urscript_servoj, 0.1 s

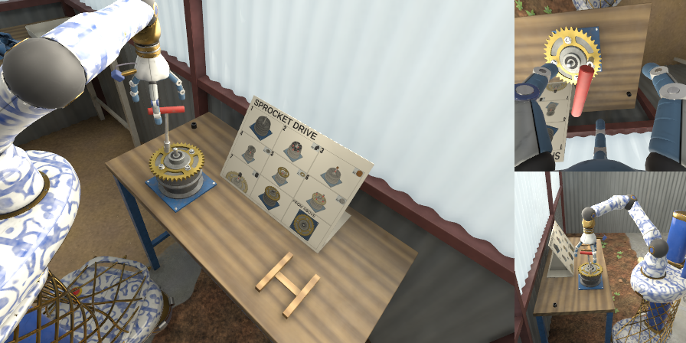R joints -78 -55 -83 108 -54 84 -14, 366 -266 271, 1 1 -100, 94 35 1, 132, tips 0 -74 146, 65 37 147, -64 37 147. Torso joints 575. Base. Camera -305 -621 756, 69 5 -72, 15 -99 7
servoj([-1.3608, -0.9656, -1.4562, 1.8862, -0.9509, 1.4712, -0.2448])
rq_move(17)
set_thumb([0.000, -0.074, 0.146])
set_index([0.065, 0.037, 0.147])
set_middle([-0.064, 0.037, 0.147])
set_torso([0.575])
set_base([0.000, 0.000, 0.0000])

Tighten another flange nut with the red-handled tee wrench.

servoj([-1.3625, -0.9643, -1.4575, 1.8860, -0.9512, 1.4720, -0.2434])
set_thumb([0.000, -0.074, 0.147])
set_base([0.000, 0.000, -0.0001])
